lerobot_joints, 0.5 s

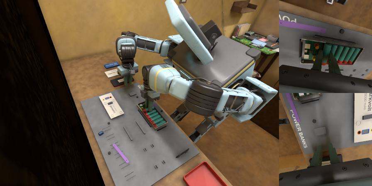R joints 126 53 -76 122 99 -103 -24, 436 -233 901, -1 0 -100, 100 6 -1, 19. L joints 148 -1 -105 101 -73 85 98, 409 -33 861, 10 23 -97, -4 97 22, 17. Torso joints 291. Base. Camera 754 408 1483, -39 -62 -68, -87 49 5
{"right_j1.pos": 125.9, "right_j2.pos": 53.4, "right_j3.pos": -76.2, "right_j4.pos": 121.7, "right_j5.pos": 99.2, "right_j6.pos": -102.6, "right_j7.pos": -23.9, "right_grip.pos": 17, "left_j1.pos": 147.6, "left_j2.pos": -1.2, "left_j3.pos": -105.0, "left_j4.pos": 101.3, "left_j5.pos": -73.2, "left_j6.pos": 85.1, "left_j7.pos": 98.4, "left_grip.pos": 16, "t1.pos": 291.5, "forward.pos": 0.0, "left.pos": 0.0, "turn_left.pos": 0.0}

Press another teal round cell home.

{"right_j1.pos": 125.9, "right_j2.pos": 53.3, "right_j3.pos": -76.2, "right_j4.pos": 121.7, "right_j5.pos": 99.2, "right_j6.pos": -102.6, "right_j7.pos": -23.9, "right_grip.pos": 17, "left_j1.pos": 145.1, "left_j2.pos": -0.6, "left_j3.pos": -104.3, "left_j4.pos": 97.3, "left_j5.pos": -69.6, "left_j6.pos": 86.9, "left_j7.pos": 93.4, "left_grip.pos": 0, "t1.pos": 291.5, "forward.pos": 0.0, "left.pos": 0.0, "turn_left.pos": 0.0}
